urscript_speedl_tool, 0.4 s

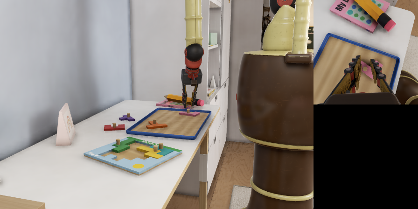R 156 332 1553, -4 91 41, 100 0 8, 25. Camera 400, 0 22 98, 100 1 0

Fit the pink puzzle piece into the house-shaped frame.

speedl(in_tool([-0.004, -0.004, -0.001, 0.00, 0.00, 0.00]), a=5)
rq_move(207)
